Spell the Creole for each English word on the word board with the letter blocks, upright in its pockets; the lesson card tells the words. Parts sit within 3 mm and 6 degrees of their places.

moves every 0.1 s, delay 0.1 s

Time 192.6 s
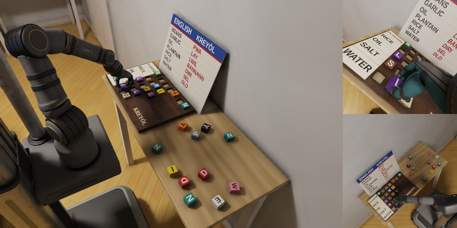C544 R446675480473596508586520547026t512520604i517558605m503559605e406580405

Rt502511498e519495494
R501500498500502501500
R500502498
R500505498500502501500
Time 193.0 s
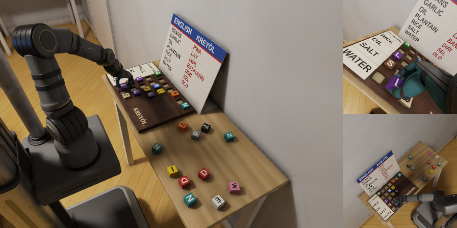C544 R446675480472596509586521546026t512520604i517558605m503559605e411579404

R501508499
R502507499
R503504499
R504501499
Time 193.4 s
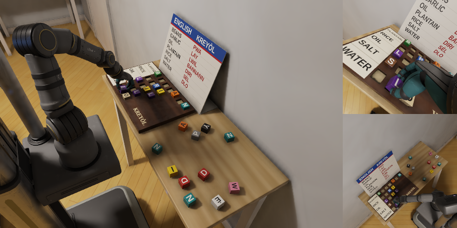C544 R446677479472596509587521545026t512520604i517558605m503559605e410579405

R503501499500500499500
R501502499499500496500
R499504500497500492500
R496505501495500486500
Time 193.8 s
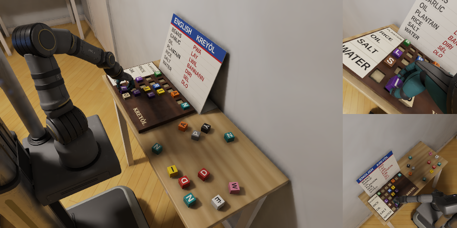C544 R446678479476597507588518545026t512520604i518557605m503558605e407580407

R495505502495500483500e461515510
Re472511506
R499501500499500494500
hold
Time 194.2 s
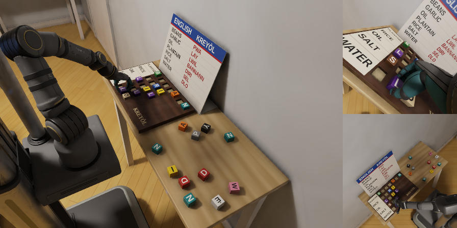C544 R445680480491600503589507544026t512520605i518557605m503558605e397584409

hold
hold
hold
Re509496499
Re514494498
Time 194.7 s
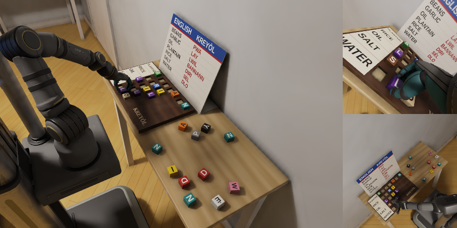C544 R445680480492600503589506544026t512520605i518557605m503558605e397584409

Re517493498
R500500500499500498500t500506499i500497500m500499500
R499502501498500494500t501500500i500499500m500499500
R498502501498500492500t500499500i500501500m500501500
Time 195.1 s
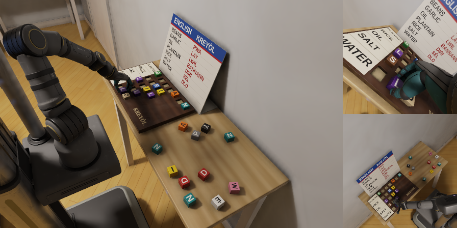C544 R445680480493600502590505544026t512519605i518558605m503559605e399583409

R498502500498500494500t500498500i500501500m500502500
Rt500498500i500502500m500503500
Rt500497500i500503500m500503500
Rt500497500i500504500m500503500
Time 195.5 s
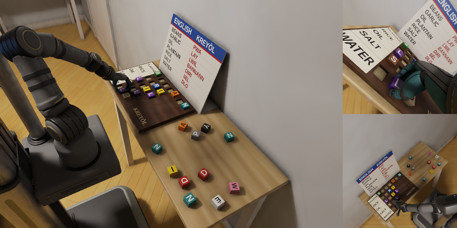C544 R445680480500600500590500544031t512517605i518559605m503561605e395585410

Rt500497500i500504500
R501496500t500497500i500503500
R501491500t500499500e507495493
R504484497
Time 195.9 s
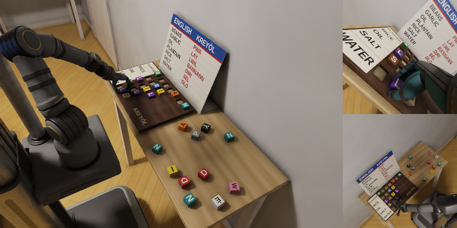C544 R445680480500600500590500544037t512514605i518563605m503563605e396584409

R508478492500502501500
R517476482499505502500
R527481471498510504500t500501500
R537488460498513505500
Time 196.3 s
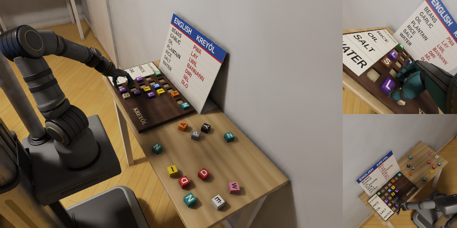C544 R448672476498600499591502541037t512514605i518564605m503563605e403580402

R542494454498515506500
R544498450498515506500
R545499449498515506500
R546499449498515506500
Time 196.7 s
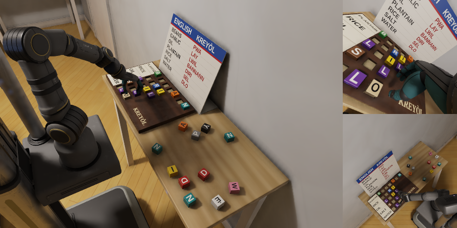C544 R463670459490600498597510524036t512515605i518564605m503563605e410577394

R546499450498515505500
R545500449499516505500
R544500448499516504500
R543500447499516503500
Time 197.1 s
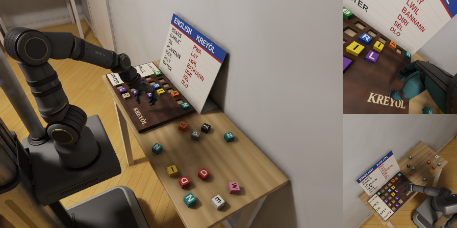C544 R478670441483599500598517505036t512515605i518564605m503563605e413577393

R542499447499516503500
R541499447500516502500
R541499446500516501500
R539500445500516500500
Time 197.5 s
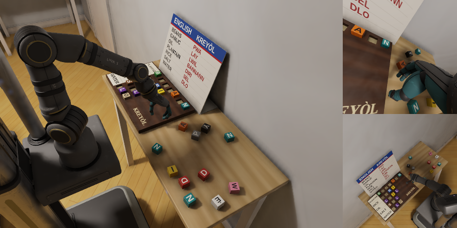C544 R493670422479598504597521485036t512515605i518564605m503563605e419576391

R538499445499516499500
R537500445499516499500
R536499444499515498500
R535500443499515497500
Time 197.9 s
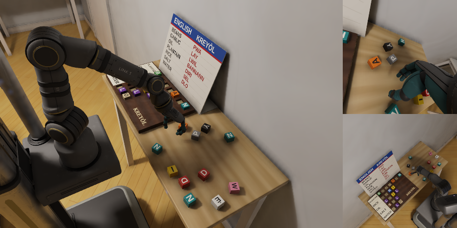C544 R507670402480598507592521466036t512515605i518564605m503563605e428576388

R534499443498515496500
R533499443498516496500
R533499442497516496500
R532499442497516496500
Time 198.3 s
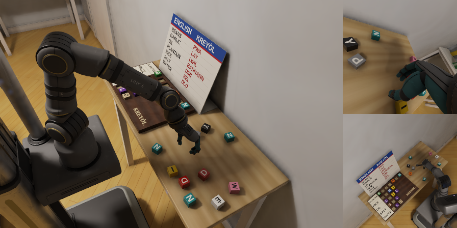C544 R519670381485598509584517448036t512515605i518564605m503563605e437578382

R532499442496515495500
R531500442496515495500e525511482
R531502443495515494500e526514482
R529507446495515494500
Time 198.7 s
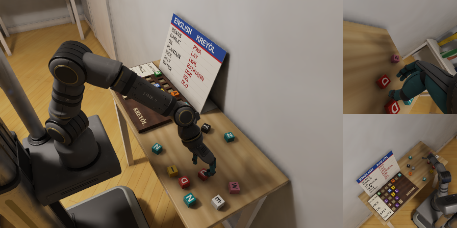C544 R530670359492599507573511432036t512515605i518564605m503563605e446582376

R526513453494515494500
R520517466495513495500
R513518480496510496500
R507515491497507497500
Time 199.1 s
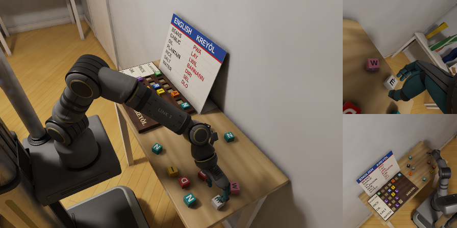C544 R538675342498600502560503420036t512515605i518564605m503563605e455588373

R503509498
R502504500
hold
hold
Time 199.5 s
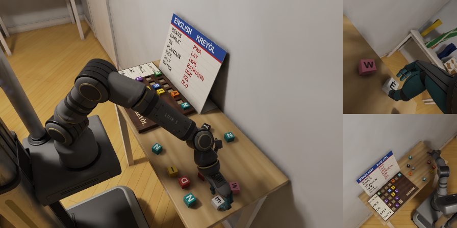C544 R539678341500600500556500417036t512515605i518564605m503563605e457590373

hold
hold
hold
R499499501
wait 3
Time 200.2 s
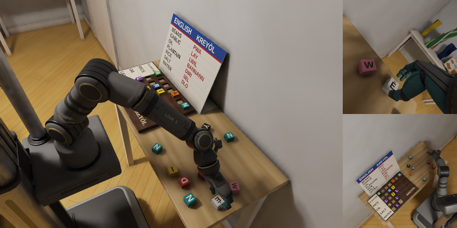C544 R539678341500600500556500417036t512515605i518564605m503563605e457589373

R500509501t500503500i500497500m500497500
R500516501t500505500i500495500m500495500
R500516501t500505500
Rt500505500i500495500m500495500
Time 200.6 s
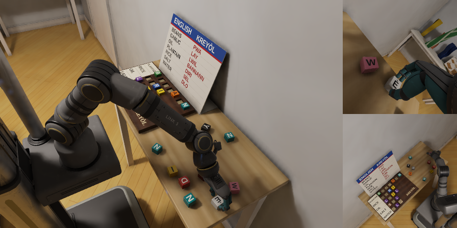C544 R539682341500600500556500417030t512518605i518560605m503560605e458590373

Rt501500500i500495500m500495500
Rt500503500i500499500m500499500
R501498500t501508498i500497499m500499499
R501495500t501513497i500495499m501499499
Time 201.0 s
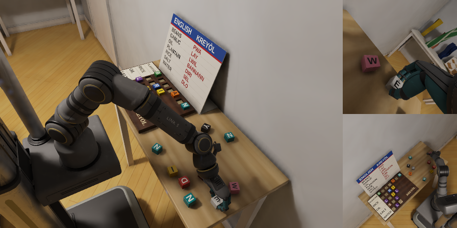C544 R539683341500600500556500417027t513519605i518558605m503558605e459591374

R501487500i500494498
R500480500i500492498m500495498
R500476500
R500477500
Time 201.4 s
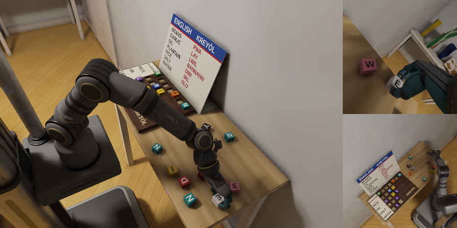C544 R539677341500600500556500417026t513520604i518558605m503558605e456589374

R500485500m500495499
R500492500
hold
hold
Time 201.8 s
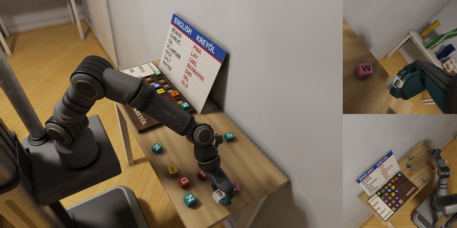C544 R539673341500600500556500417026t513520604i518558605m503558605e455588374

hold
R498494505500497501500
R494489512500494502500
R485486527501489502500
R477488540502486503500
